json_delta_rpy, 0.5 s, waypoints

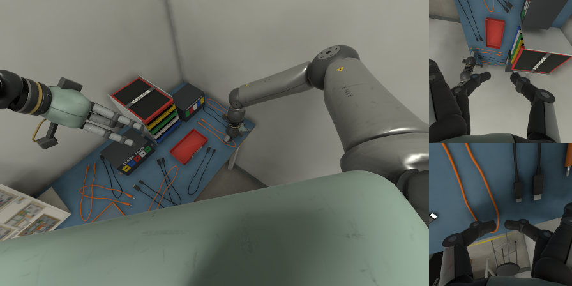R 521 -195 18, 3 -6 -100, 47 -88 7, 12, tips 0 -16 129, 23 103 129, 0 14 130, -23 102 129. L 429 211 417, 34 -35 -87, 71 70 0, 34, tips 0 27 145, 23 -102 129, 0 -25 146, -23 -102 129. Base. Camera 119 -11 754, 47 -9 -88, -19 -98 0

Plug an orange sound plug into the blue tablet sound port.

{"right": {"position": {"x": -3.2, "y": 2.5, "z": -14.3}, "rotation": {"roll": 0.3, "pitch": 0.2, "yaw": -1.4}, "thumb": {"thumb_x": 0.0, "thumb_y": -0.1, "thumb_z": -0.7}, "index": {"index_x": 0.0, "index_y": 0.6, "index_z": -0.6}, "middle": {"middle_x": 0.0, "middle_y": 0.3, "middle_z": 0.2}, "ring": {"ring_x": 0.0, "ring_y": 0.0, "ring_z": 0.4}}, "left": {"position": {"x": 0.0, "y": -0.2, "z": 0.1}, "grip": 0.28, "thumb": {"thumb_x": 0.0, "thumb_y": 0.4, "thumb_z": 0.1}, "index": {"index_x": 0.0, "index_y": 0.5, "index_z": 0.2}, "middle": {"middle_x": 0.0, "middle_y": -0.3, "middle_z": -0.1}, "ring": {"ring_x": 0.0, "ring_y": 0.5, "ring_z": 0.2}}}
